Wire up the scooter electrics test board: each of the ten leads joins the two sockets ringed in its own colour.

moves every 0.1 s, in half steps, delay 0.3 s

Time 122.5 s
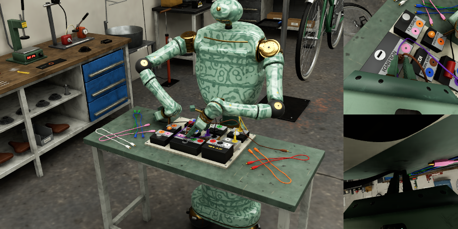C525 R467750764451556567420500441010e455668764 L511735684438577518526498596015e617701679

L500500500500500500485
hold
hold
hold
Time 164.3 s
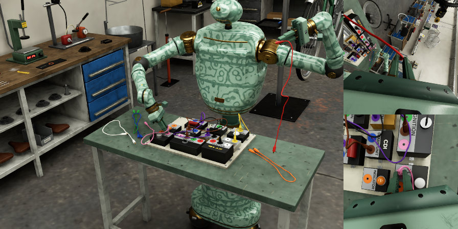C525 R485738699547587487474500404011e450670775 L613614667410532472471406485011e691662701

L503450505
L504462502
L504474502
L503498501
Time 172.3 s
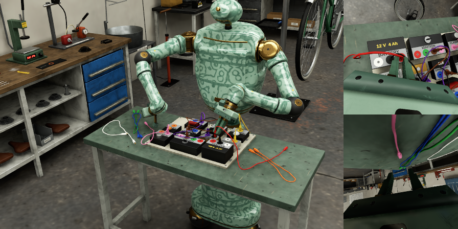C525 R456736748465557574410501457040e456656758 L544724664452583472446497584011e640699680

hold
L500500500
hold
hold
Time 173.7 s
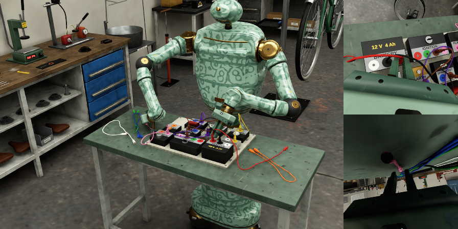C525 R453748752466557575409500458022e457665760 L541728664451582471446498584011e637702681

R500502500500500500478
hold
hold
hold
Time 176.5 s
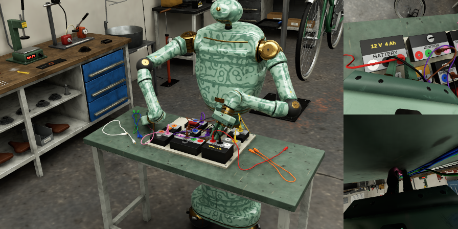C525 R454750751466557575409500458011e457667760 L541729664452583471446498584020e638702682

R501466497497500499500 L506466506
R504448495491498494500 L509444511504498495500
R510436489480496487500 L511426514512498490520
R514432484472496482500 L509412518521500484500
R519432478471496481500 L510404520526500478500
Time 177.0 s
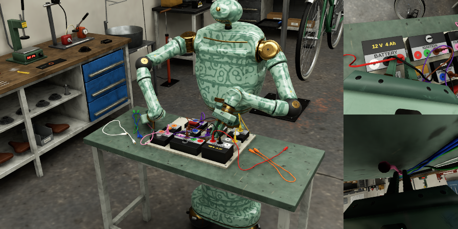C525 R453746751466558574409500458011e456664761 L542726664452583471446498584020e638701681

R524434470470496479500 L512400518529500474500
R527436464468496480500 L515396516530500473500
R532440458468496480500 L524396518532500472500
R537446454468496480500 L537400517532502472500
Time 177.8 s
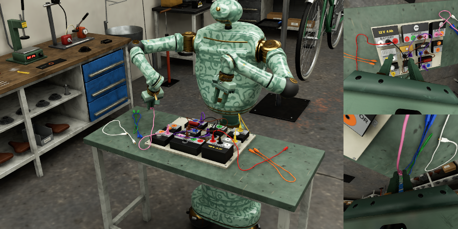C525 R463720738482590540413504451011e445646779 L549688670480598502443487581040e625663658

R551476436467496478500 L614526495524508470500e577456517
R554482432468496480500 L607542493521508470500e567468519
R554492432468494480500e504522488 L603554493520510468500e552468518
R554500429467494478500e503528491 L602562491518510469500e541472519
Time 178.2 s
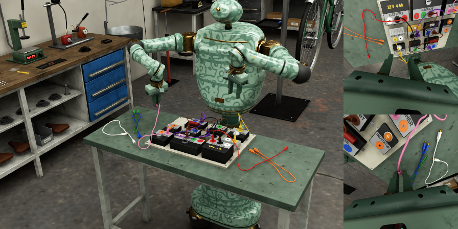C525 R473711726495598517415505447011e445647781 L569680671500598522444482581040e638648658

R554508429465496480500 L597568492515510469500e529492512
R555518431465496480500 L593572492513512468500e513504506
R553528435467494478500 L586576489512512466500e503508501
R549538440467494478500 L582580490509512466500e496512498
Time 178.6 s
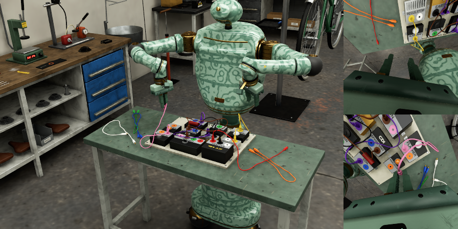C525 R484709711509599494418504443011e446651779 L591690669523591534445483582040e650641662

R542548447465496480500 L576584492506512465500
R536556453465496480500 L571584492504512466500
R528562465476496485500 L562586493504510466500
R518556476485498491500 L548582493504510469500
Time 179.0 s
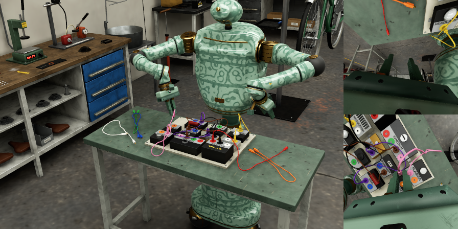C525 R495714697524593472421502439011e448662777 L610706667547579540449488585040e652643663

R511546488 L534576494503508475500
R504532495 L522562498500506481500
R502518499 L512546500
L504532500
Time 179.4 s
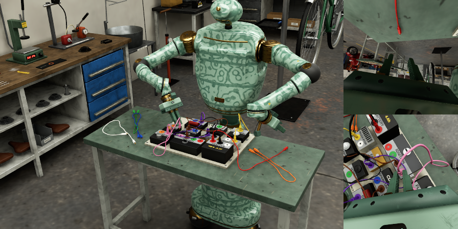C525 R501726689535583456422500437011e451675779 L624724666568563538454496589040e647652661

R501502502 L502518499
R501502502 L501508502
hold
hold
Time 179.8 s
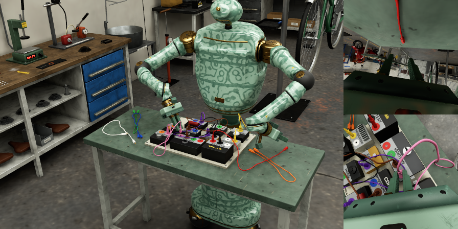C525 R502731688535582456422499437011e452678778 L627735665574557536456500590040e642659660

L500500500
hold
R501496502 L501500502500500500488
R502478503 L512510504
R504460507 L522522507
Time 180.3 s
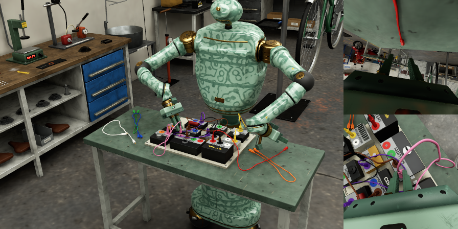C525 R502731688535582456422499437011e452678778 L627736665574557536456500590040e642660660

R509454513 L524536508
R512460518 L520544506e509536511
R512480518 L515544505
R509504513 L508538502
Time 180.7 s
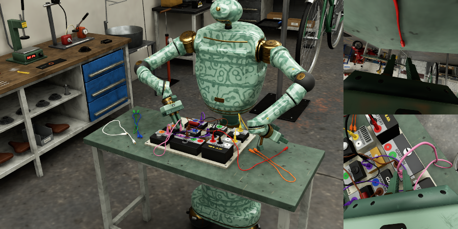C525 R502727689535582456422499437011e452676779 L629739666574557536456500590028e643661661

R505530508 L501528502
R502548503 L499518503500500500472
R500546500e506516501 L500508500
R499534498
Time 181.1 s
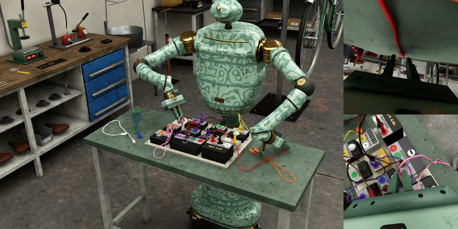C525 R504722692535582455422499437011e450674780 L632747667574557536456500590028e644668663

R496520491
R492510484
R486502475
R484500472
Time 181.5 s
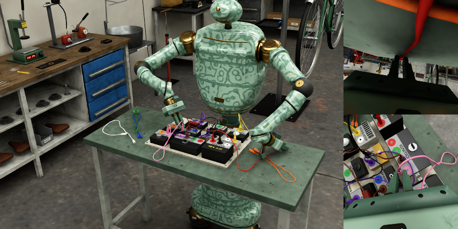C525 R504731693535582456422499437011e452678781 L632749668574556537456499590011e643670663

hold
R500498496
R503498501
R503500501
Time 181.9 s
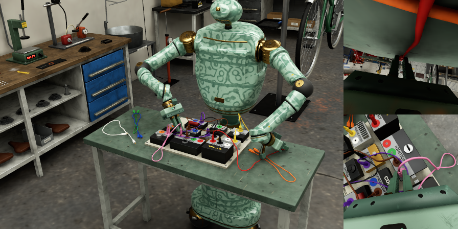C525 R502733689535582456422500437011e453678778 L632749667574556537456499590011e643670663

R502504499
R502508499
R502512499
R502514499
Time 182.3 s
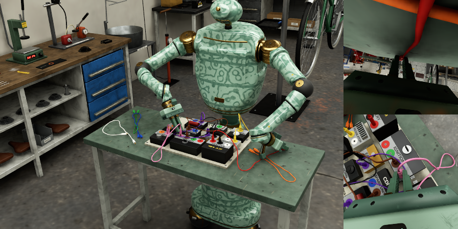C525 R502733688535582456422499437011e453678778 L632749667574556537456499590011e643670663

hold
hold
R500508500
hold
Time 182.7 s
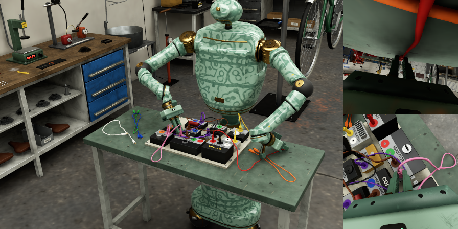C525 R502734688535582455422499437011e453679778 L632749668574556537456499590011e643670663

hold
R500514500
R500518500
R500522500
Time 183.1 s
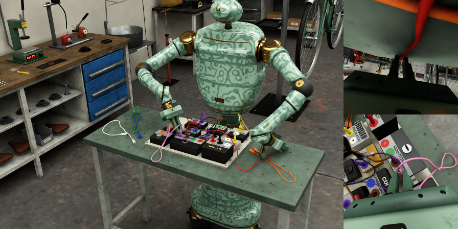C525 R502734688536582455422499437011e453679779 L632749667574556537456499590011e643670663

R500522500
R500520500
hold
hold
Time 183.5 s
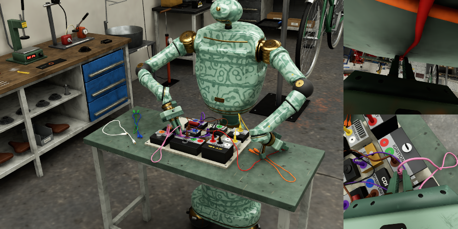C525 R502736688536581454422499437011e453680779 L632749668574557537456499590011e643670663

hold
R501512502
R501506502
R501500502
R501496502
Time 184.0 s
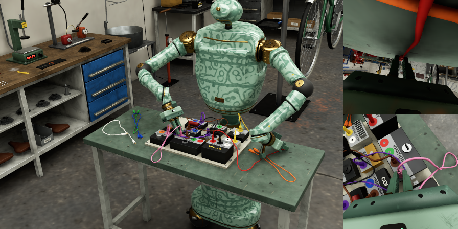C525 R502736688536581454422499437011e453680779 L632749668574557537456499590011e643670663

hold
hold
R501496502500500500510
R501496502500500500509
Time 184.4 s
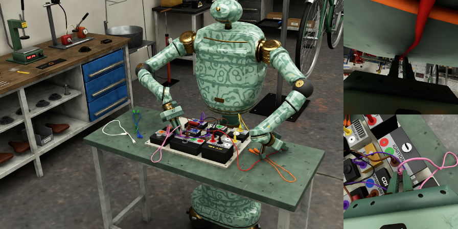C525 R502736688535582455422499437011e453680778 L632749667574556537455499590011e643670663

hold
hold
R500492500 L502498496
R496478505 L502482496
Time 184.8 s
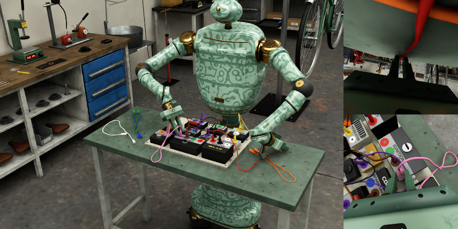C525 R502735689535582455422499437020e453680779 L632749667574556537456499590011e643670663

R491462508499498503500 L496458500494498506500
R487454513497492507500 L486438504489496512500
R487454513492484513500 L474430505485494517500
R488460510489478519500e483464511 L463426502481492522500
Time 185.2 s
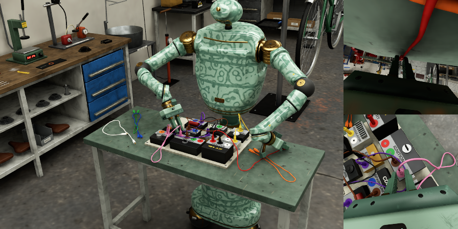C525 R501732689535582455422499437020e452679779 L632747667573558536456500590011e644668663

R487466509486474523520 L452426503479490526500
R485468507485472524500 L439430506477488527500
R485468510485472521500 L429438508477488527500
R482470509486472523500 L423444507477490527500
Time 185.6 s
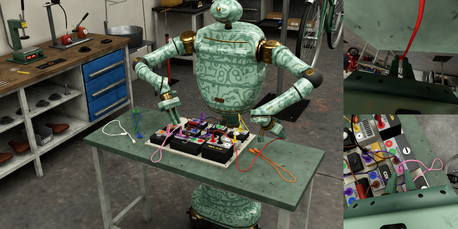C525 R498723691532583454432486428025e449673781 L626732667562572530451505587011e652658664

R481470508485472524500 L416450507477490527500
R483470506485472524500 L414458508478490529500
R481470508485472524500 L410464508476490530500
R479472509485474521500 L407470508475490528500
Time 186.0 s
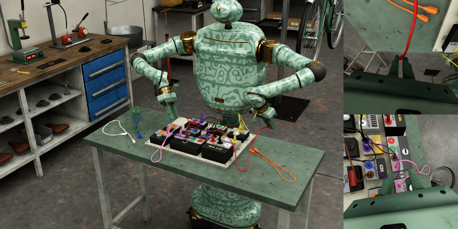C525 R494716693527583451452468418040e447667784 L610719668544588520443510582011e656650664

R477472508485474521500 L404476507477492527500
R477474508486474523500 L403480508478492529500
R477474508485472524500 L403486508476490530500
R475474509485472524500 L400490508476490530500e445510485
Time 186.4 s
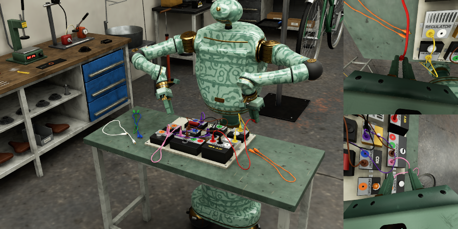C525 R490710694524581447476452416040e445662788 L591712670524597506435511575011e650647662

R475476509484472523500 L400496508475490528500e441518486
R472478509485474521500 L402502506475490528500e436518489
R469478508486474523500 L402510506475490528500
R471480507485472524500 L403516505476490530500
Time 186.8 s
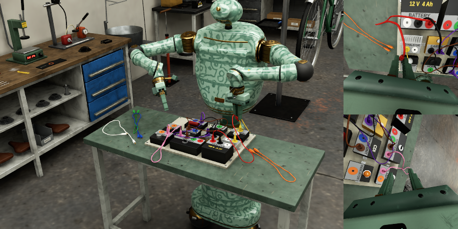C525 R485704696521579443503441419040e444658793 L570709671504599490428510569011e639646659

R471482507485472524500 L405524504476492530500
R469484508485474524500 L411534506475492528500
R469484508484474523500 L417544504475490528500
R468486509485472521500 L426552503475490528500
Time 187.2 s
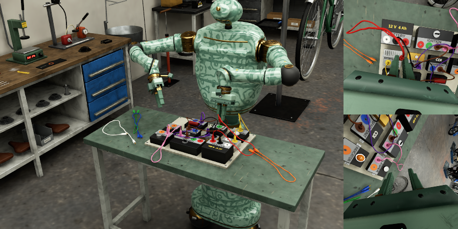C525 R478700698520576438529435430040e443655799 L549712673485595472421506562011e624650657

R468488509486472523500 L440558503479492523500
R468488506485472524500 L458558501485496514500
R467490507485472524500 L477550501493498507500
R467492507485472524500 L490538499
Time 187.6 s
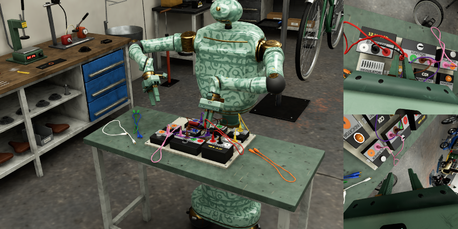C525 R471697699520573434553435445040e443653805 L532721674470584456417500556011e610661659

R468492509485474524500 L497524499498500501500
R468494509484474523500 L500514500
R467496507484472523500 L500506500
R467498507485472524500 L500502500
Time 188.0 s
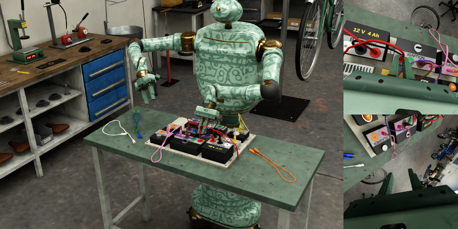C525 R464695701522569431573442465040e443653810 L527730674467581451416498554011e605669662

R467498507485472524500 L500502500
R468500509485472524500
R468502509485472524500
R467502507485472524500
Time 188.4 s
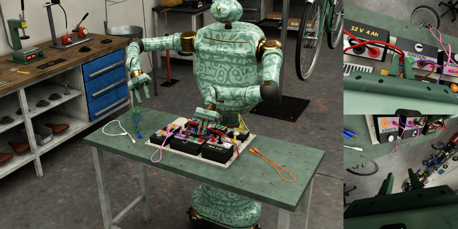C525 R457695702525565428587453487040e444653814 L527731674466580451416498554011e605671662

R467504507485472524500
R468504509483472525500
R468506509485472524500
R468508509485474524500
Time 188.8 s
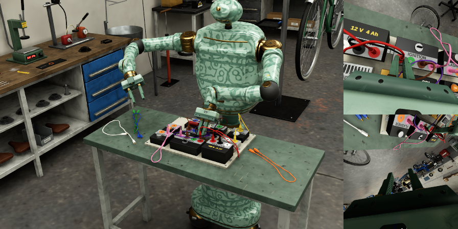C525 R450695704529561426594468511040e444654816 L527732674466580451416498554011e605671663

R470510510485474524500
R472512511485472524500e498502494
R477508508487478520500
hold
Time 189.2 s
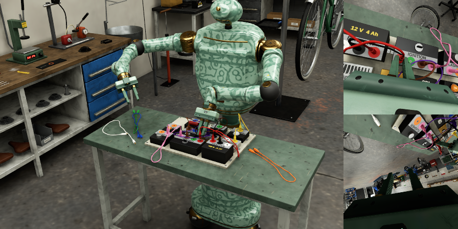C525 R443697706534558426594487532040e444656816 L527732674466580451416498554011e605671663

hold
hold
hold
R504518507 L502502499
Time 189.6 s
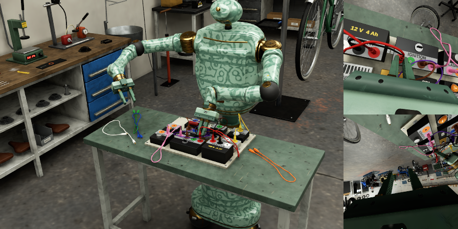C525 R439698707537557426590500544040e444656815 L527732674466580451416498554011e605671662

R511536514500502500500 L503506498
R519554521500504500500 L502512499
R521566525500504500500 L502514499
R520578527500506500500 L501514502
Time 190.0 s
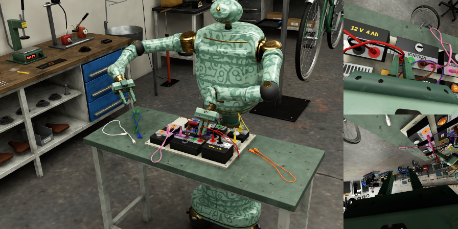C525 R440701708536557426590500544040e444657816 L527732674466580451416498554011e605671662

R523584528500506500500 L501514502
R521582525500506500500 L501512502
R517576520
R511564514500504500500
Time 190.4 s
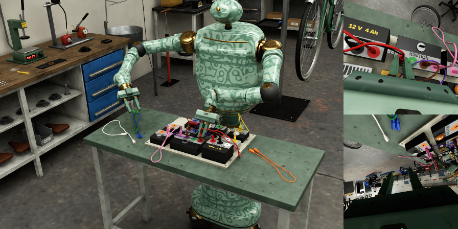C525 R444716713534557425591500541040e446660820 L527734673466580451416498554011e605673663

R509554511
R504540507
R501526502
R500514500
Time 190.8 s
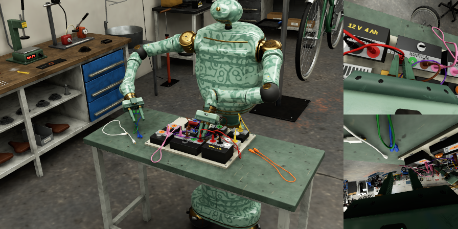C525 R448731718531557424593500538040e447665821 L527735673466580450416498554011e605673663

R500506500
R500502500
hold
R500500500
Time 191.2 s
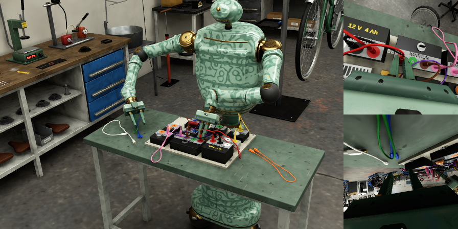C525 R448736718531557424593500538040e448668820 L527735673466580450416498554011e605673663

hold
R501500497500500500477
R505504485500502500500 L501514502
R511510469 L501520502
R512524456501502502500 L501524502
R513536454 L501526502
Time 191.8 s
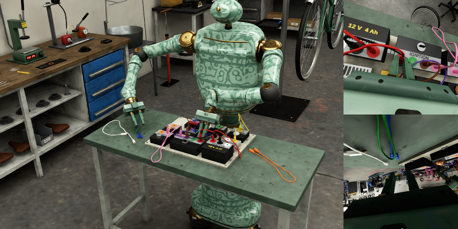C525 R448737718531557424593500538017e448669820 L527735673466580450416498554011e605673663

R510544460500502500500 L501526502
R507544474 L501522502
R503536486500502500500
R500526496 L501518502
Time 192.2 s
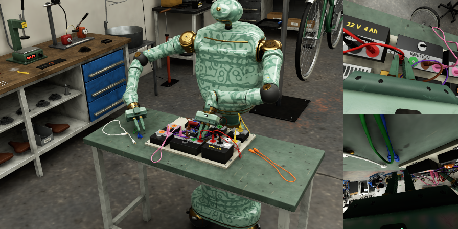C525 R451743709530557424593500537017e448673813 L527736673465579449416498554011e605674663

R494514506 L501512502e497494499
R490504518 L501506502
R490500525 L501500502
R491500527 L501496502
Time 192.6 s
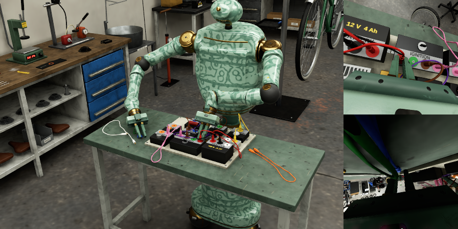C525 R452749707529557423593500536017e450679809 L527736673465579449416498554011e605674664

R494504520
R496508512
hold
hold
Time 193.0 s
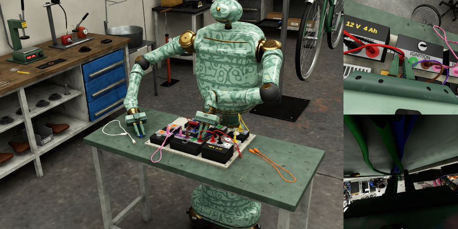C525 R450750712529557423593500536017e450679812 L527736673466580451416498554011e605673663

hold
R499508506503502501483
hold
hold
hold
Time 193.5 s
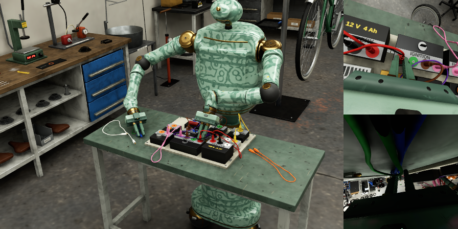C525 R450750712530556423593500536017e450679813 L527736673466580451416498555011e605673663

hold
hold
hold
hold
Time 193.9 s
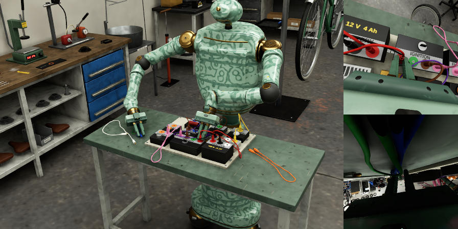C525 R450750712529556423594501535013e450679813 L527736673466580451416498555011e605673663

hold
hold
hold
hold
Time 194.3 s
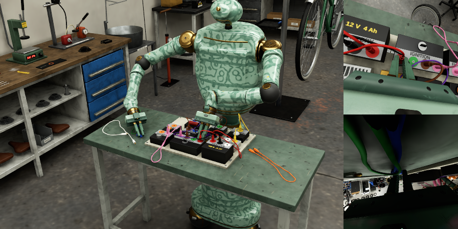C525 R450750712529556423594501535011e450679813 L527736673466580451416498554011e605673663

R502504506502500499510
R500502507502500499506
R498502508
R497502509
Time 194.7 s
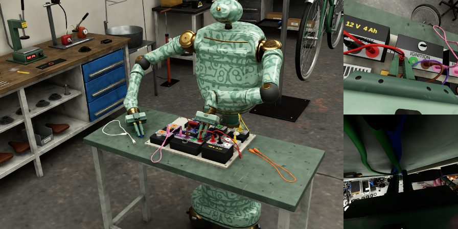C525 R450750712529556423594500535011e450679813 L527736673466580451416498554011e605673663

R497504507
R499506506
R499508503503500501500
hold
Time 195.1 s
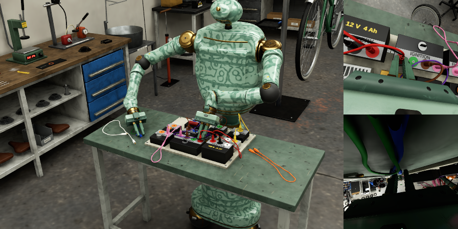C525 R449750713529556423594500535017e450679814 L527736673466580451416498554011e605673663

R499508503502500499483
hold
hold
hold
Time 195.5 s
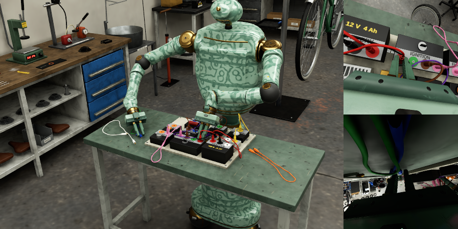C525 R449750713529557423593500536016e450679814 L527736673466580451416498554011e605673663

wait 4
R502508503503500501500 L501496502500500500510
L501496502500500500509
hold
hold
R502498503 L501490502
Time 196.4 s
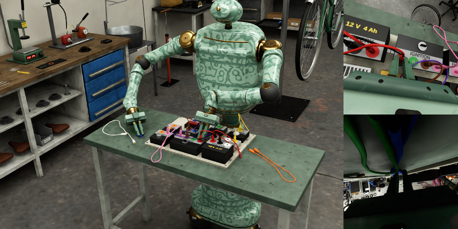C525 R449750713529556423593500536011e450679814 L527736673466580451416498555019e605673663

R504482502 L504476507
R505460497502496506500 L512460511502498499500
R511442491505488516500 L520446513509494499500
R516436485508480523500 L528438513519490500520
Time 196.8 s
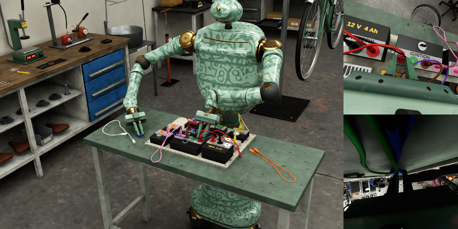C525 R449750714529557423593500535011e450679814 L527735674466580451416498554021e605673663

R519436481509476528500e479440483 L534440512526486500500
R525440479509476528500e482446476 L541446509531482499500
R527442475509476528500 L548448505532480498500
R530446473510476530500 L553454501534480497500
